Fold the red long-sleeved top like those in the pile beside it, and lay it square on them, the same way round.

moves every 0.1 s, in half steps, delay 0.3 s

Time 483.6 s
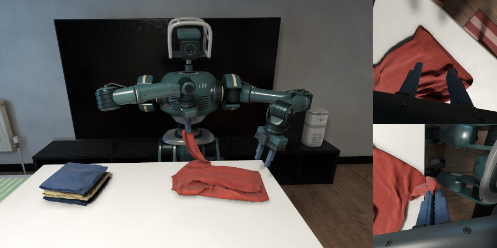C519 R501592490502598522471480593003e427546459 L571609449482598504539511408043e628561505

R527488497502520504500 L497508526496528491500
R530488496504522505500 L495514525498528492500
R535488495504524505500 L494520527498526492500
R538488494503526506500 L494526527498526492500
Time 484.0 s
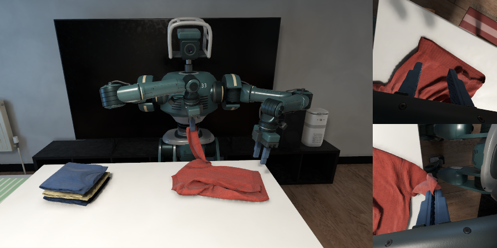C519 R506589489503597524484477596003e432544459 L571610455491600501519503402043e629561507

R533490494503522506500 L494526522498524492500
R526492494502516504500 L496520516499518495500
R516494496502510501500 L495512509499512497500
L498506503
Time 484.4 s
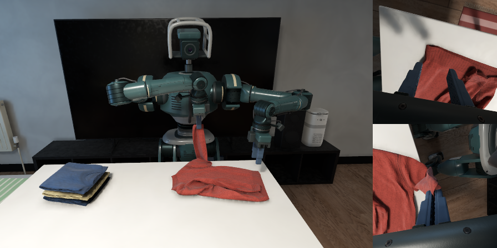C519 R514586488503596526503473596003e439541459 L569615461497600501499501400043e629563508

R502500501500502500500
hold
hold
hold
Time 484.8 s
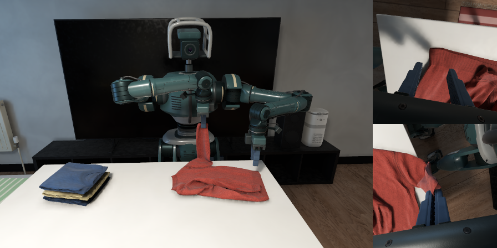C519 R517585487504596527509472596003e441541459 L569617463500600500491500400043e629563508

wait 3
L502506501
L501514503501500498494e502498501
L501522503e499498497
L502528501498500499491
L503530502
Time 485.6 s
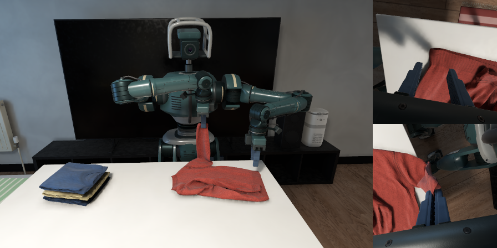C519 R517585488504596527509472596003e441540459 L569618463500600501491501400042e629563508

L504528505500500500497
L502524504
L501518503
hold
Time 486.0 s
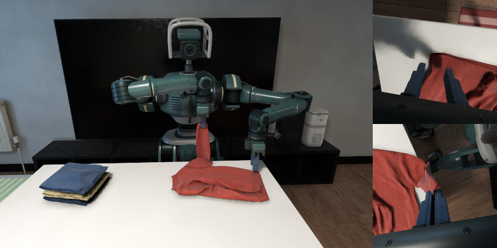C519 R517585488504596527509472596003e441541459 L570624463500600500491500400030e629564508

L500502500
hold
hold
hold
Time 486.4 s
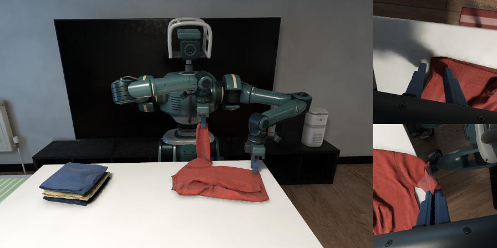C519 R517585488504596527509472596003e441541459 L570627464500600500491500400030e629565509

hold
L500502500
L500504500
L500504500
L500504500
L500504500
L500504500
L500504500
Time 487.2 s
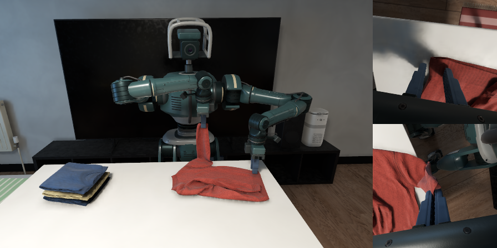C519 R517585488504596527509472596003e441541459 L570628464500600500491500400030e629566509

L501504498500500500494
L500504496
L499504495500500500489
L499502495
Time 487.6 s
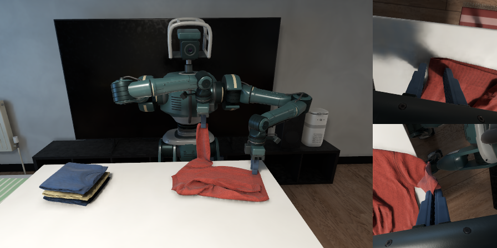C519 R517585488504596527509472596003e441541459 L570629464500600500491500400030e629566509

L500504496500500500492
L500504493
L500502493500500500497
L500504493
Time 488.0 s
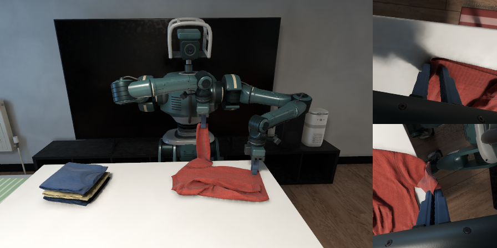C519 R517585488504596527509472596003e441541459 L570629463500600500491500400014e629566508

L500504496500500500495
L501504494
L500504496
hold
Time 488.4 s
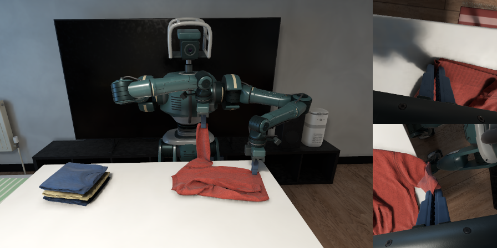C519 R517585488504596527509472596003e441541459 L569629461500600499491499400003e628566507

hold
L501502498
hold
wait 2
R509496496
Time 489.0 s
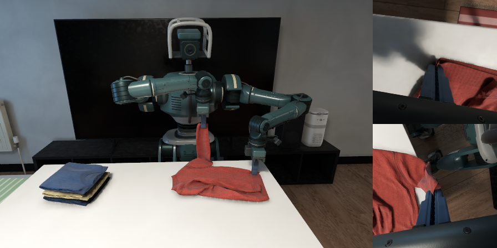C519 R517585488504596527509472596003e441541459 L569629460500600500492500400002e628566506

R520490493496502500500 L500502500502500501500
R529486489494504499500 L500500500502500504500
R536482486492506498500 L501498498501500505500
R536480481492506498500 L501496498501500505500
R533480478492506498500e526476508 L500494500
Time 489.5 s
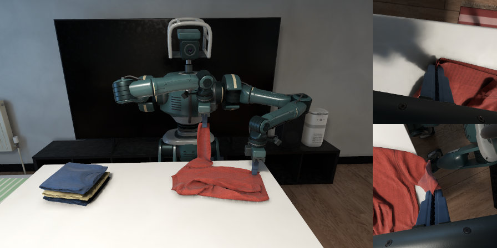C519 R520584487504597525510474596003e445539459 L569629460500600500492500400002e628566507

R530482476492506498500 L501494498502500504500
R526484475492504498500 L501494498501500505500
R522484473490502497500 L501494498501500505500
R517484470489500496500 L501494498501500505500
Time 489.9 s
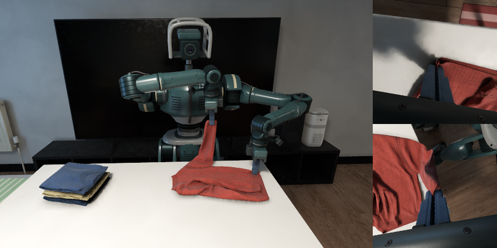C519 R528580482507598520514480597003e450534461 L569628460496600502492501400002e628566507

R514484467486498497500 L499492497503500506500
R513482461486498497500 L499492497503500506500
R512482459486498497500 L499492497503500506500
R510486458484496496500 L499492497503500506500
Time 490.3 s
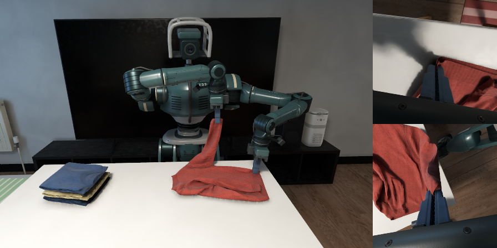C519 R532576476509599512515487598003e453532462 L570627460492600503492502400002e629565509

R510490458484496496500 L499492497503500506500
R510492455486496497500 L500494496503500506500
R509498457486494497500 L500494496503500506500
R508502458486494497500 L500496496505500507500
